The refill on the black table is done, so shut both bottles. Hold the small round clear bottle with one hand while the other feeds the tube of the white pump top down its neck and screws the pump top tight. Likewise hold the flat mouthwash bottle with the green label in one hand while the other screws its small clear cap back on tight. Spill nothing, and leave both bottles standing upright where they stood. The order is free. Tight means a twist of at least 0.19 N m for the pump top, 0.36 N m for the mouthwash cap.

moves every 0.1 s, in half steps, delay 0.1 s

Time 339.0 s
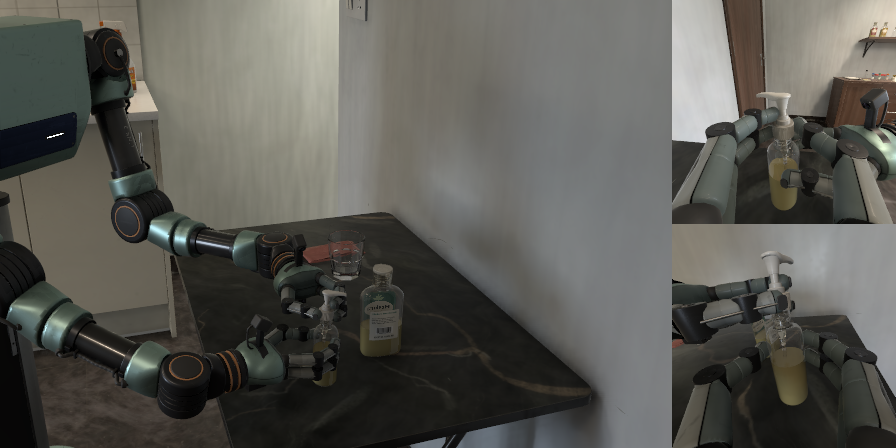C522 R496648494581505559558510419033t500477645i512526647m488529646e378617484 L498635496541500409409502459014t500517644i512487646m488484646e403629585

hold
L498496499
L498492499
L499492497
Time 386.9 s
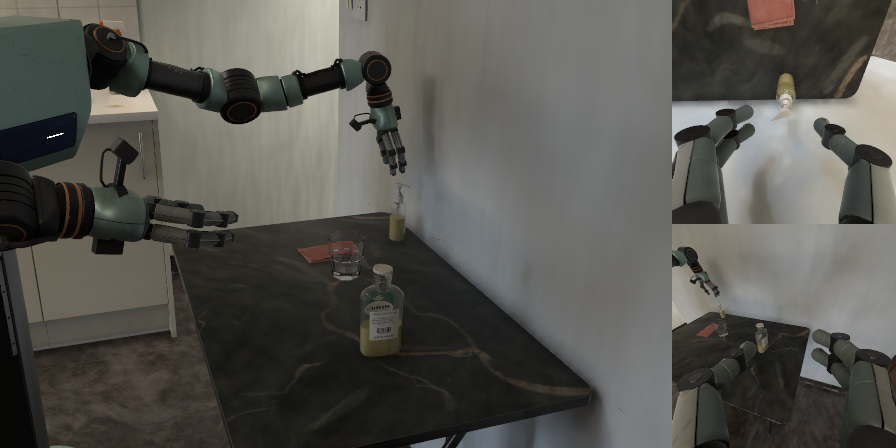C522 R463579449578527557560495420063t500460645i512539647m488539647e359610443 L535623660521598504476501597066t500542646i512459647m488459647e446579643

done
